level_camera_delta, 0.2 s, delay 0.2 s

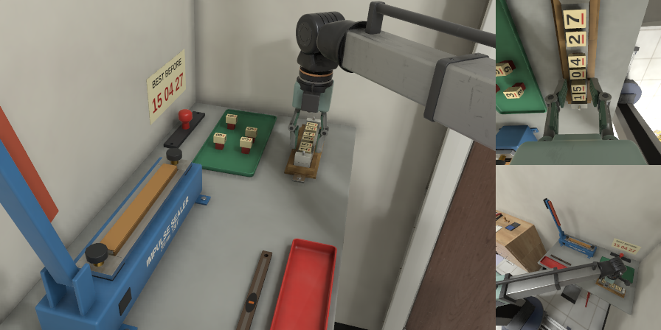R 143 451 798, 0 100 0, 97 0 -25, 40. Base. Camera 1345, 2 54 84, 100 -4 0

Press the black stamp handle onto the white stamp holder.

R477457510503490500505
